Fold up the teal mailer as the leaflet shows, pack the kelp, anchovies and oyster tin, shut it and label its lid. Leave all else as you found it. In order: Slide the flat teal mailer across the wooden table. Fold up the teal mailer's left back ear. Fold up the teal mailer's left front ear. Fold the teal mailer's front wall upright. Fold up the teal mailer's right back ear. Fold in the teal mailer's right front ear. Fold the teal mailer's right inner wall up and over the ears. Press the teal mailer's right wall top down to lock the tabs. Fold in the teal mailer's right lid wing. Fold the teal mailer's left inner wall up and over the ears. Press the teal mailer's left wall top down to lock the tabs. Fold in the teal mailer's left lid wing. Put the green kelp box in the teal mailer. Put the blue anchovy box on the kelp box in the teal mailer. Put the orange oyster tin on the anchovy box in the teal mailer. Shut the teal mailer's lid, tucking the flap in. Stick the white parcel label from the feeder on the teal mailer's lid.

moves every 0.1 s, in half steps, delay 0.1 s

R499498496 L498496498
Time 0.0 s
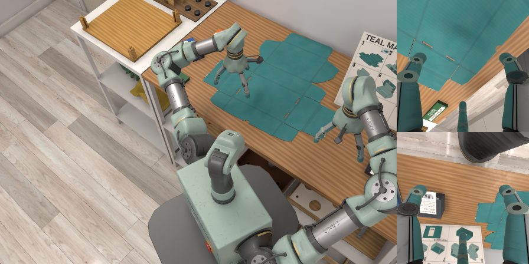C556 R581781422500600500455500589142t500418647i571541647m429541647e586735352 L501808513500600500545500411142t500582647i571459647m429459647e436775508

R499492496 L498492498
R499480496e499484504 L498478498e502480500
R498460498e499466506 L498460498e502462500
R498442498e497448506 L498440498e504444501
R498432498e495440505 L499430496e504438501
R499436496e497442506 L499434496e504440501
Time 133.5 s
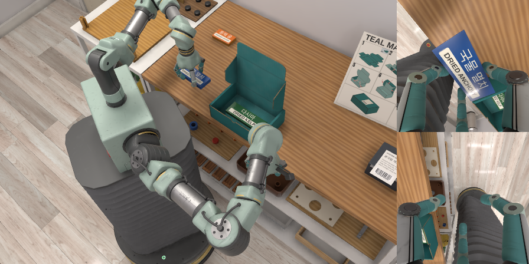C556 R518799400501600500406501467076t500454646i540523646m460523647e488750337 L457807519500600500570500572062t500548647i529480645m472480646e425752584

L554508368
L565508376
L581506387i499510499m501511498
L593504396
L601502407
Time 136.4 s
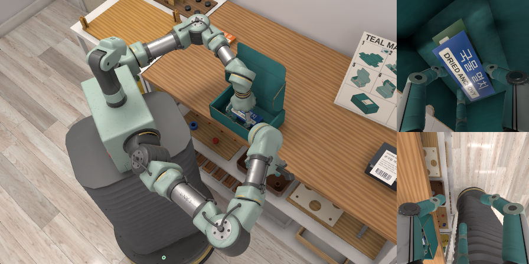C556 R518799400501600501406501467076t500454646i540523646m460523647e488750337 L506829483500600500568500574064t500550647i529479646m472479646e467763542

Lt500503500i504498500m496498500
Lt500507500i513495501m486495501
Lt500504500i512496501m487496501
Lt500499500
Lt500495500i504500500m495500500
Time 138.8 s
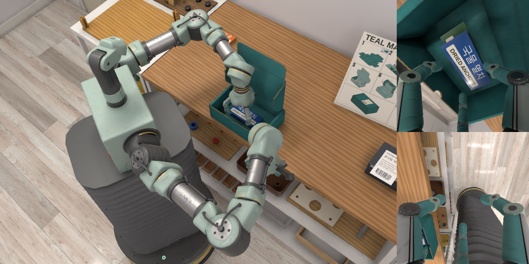C556 R518799400501600501406501467076t500454646i540523646m460523647e488750337 L504819483500600500568500574085t500552647i544475647m456475647e466758543

L412444481
L391466497
L379480517
L376488543
L379492566
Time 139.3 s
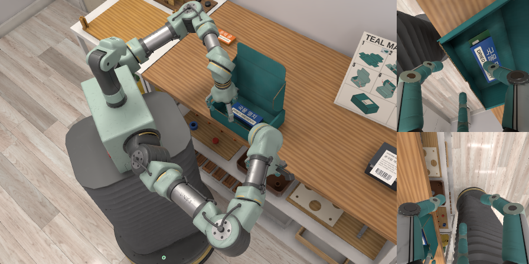C556 R518799400501600501406501467076t500454646i540523646m460523647e488750337 L486810482500600500568500574086t500552647i544475647m456475647e463752547

L385494582
L391494593
L403492604
L417490614
L436488622
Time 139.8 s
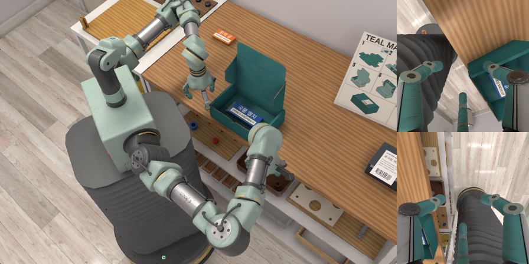C556 R518799400501600501406501467076t500454646i540523646m460523647e488750337 L466809498500600499568500574086t500552647i544475647m456475647e450752565

L455488630
L481490633
L505492635
L525492635
L537494637
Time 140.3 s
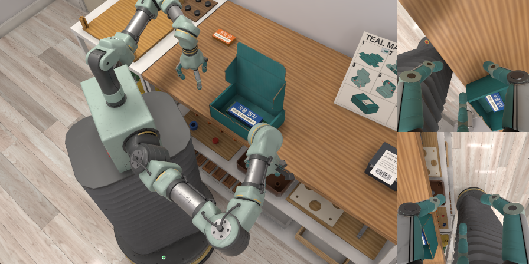C556 R518798400501600501406501467076t500454646i540523646m460523647e488750337 L460807524500600499568501574086t500552647i544475647m456475647e426752583

L541494638502502500500
L543494639
L545494639
L545494637
L545494637
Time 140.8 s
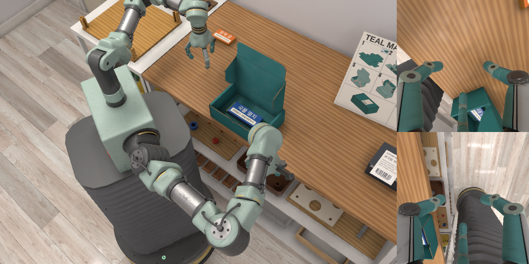C556 R518799400501600501406501467076t500454646i540523646m460523647e488750337 L469806550499600499568501573086t500552647i544475647m456475647e411751589

L545494637
L545494637
L543494637
L543494637
L543494635
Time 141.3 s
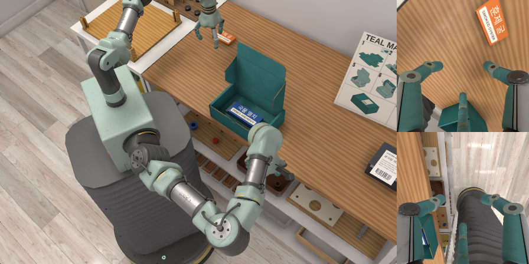C556 R518798400501600500406501467076t500454646i540523646m460523647e488750337 L479806577499600499568501573086t500552647i544475647m456475647e409751589

L541500626502502498500
L536508611
L525524582
L516536552
L507532526
